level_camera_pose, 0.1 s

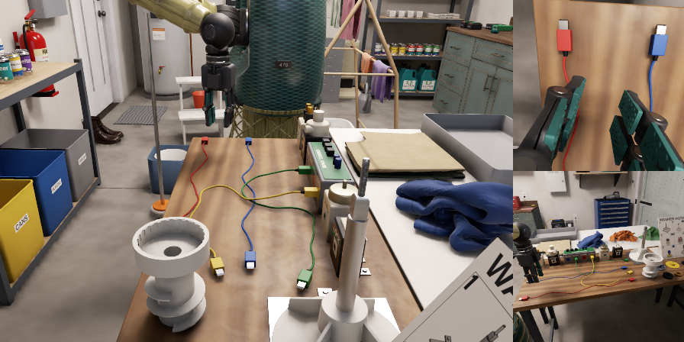R -95 344 1076, 1 100 -2, 97 -1 -22, 39. Base. Camera 1242, 1 42 91, 100 -2 0
R476586519501600498597499478039 B500500500

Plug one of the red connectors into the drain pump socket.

R469590527500600499600500496039
